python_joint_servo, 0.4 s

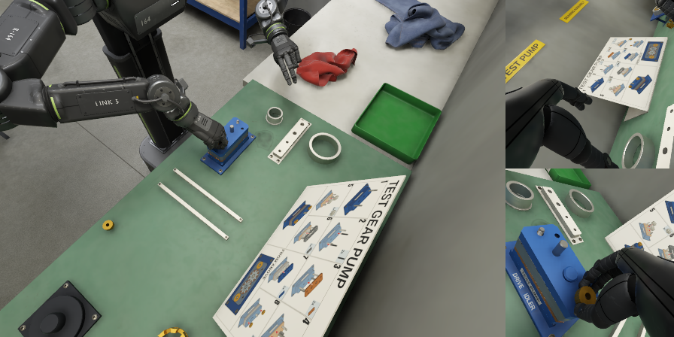R joints 92 66 -106 125 54 -50 51, 476 -197 91, 0 1 -100, 92 39 0, 17, tips 12 25 104, 21 54 105, 5 55 105, -8 36 47, -18 35 42. L joints 102 48 -124 125 -19 -42 95, 540 71 165, 67 -20 -72, -47 64 -61, 80, tips 13 7 104, 20 -85 106, 5 -86 105, -9 -34 55, -19 -34 49. Torso joints 728. Base. Camera 779 -466 690, -25 40 -88, 80 59 4
right.servo_j([1.601, 1.144, -1.852, 2.180, 0.942, -0.876, 0.882])
right.gripper.move(0.017)
right.move_thumb(0.012, 0.025, 0.104)
right.move_index(0.021, 0.054, 0.105)
right.move_middle(0.005, 0.055, 0.105)
right.move_ring(-0.008, 0.036, 0.047)
right.move_little(-0.018, 0.035, 0.042)
left.servo_j([1.774, 0.844, -2.168, 2.178, -0.331, -0.736, 1.652])
left.gripper.move(0.080)
left.move_thumb(0.013, 0.007, 0.104)
left.move_index(0.020, -0.085, 0.106)
left.move_middle(0.005, -0.086, 0.105)
left.move_ring(-0.009, -0.034, 0.055)
left.move_little(-0.019, -0.034, 0.049)
torso.move(0.728)
base.move(0.000, 0.000, 0.000)

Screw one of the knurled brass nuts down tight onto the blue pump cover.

right.servo_j([1.601, 1.091, -1.856, 2.225, 0.803, -1.063, 1.242])
right.gripper.move(0.002)
right.move_thumb(0.015, 0.050, 0.094)
right.move_index(0.018, 0.041, 0.101)
right.move_middle(0.005, 0.042, 0.100)
right.move_ring(-0.008, 0.035, 0.048)
right.move_little(-0.018, 0.034, 0.043)
left.gripper.move(0.079)
left.move_index(0.020, -0.084, 0.106)
left.move_little(-0.018, -0.034, 0.049)
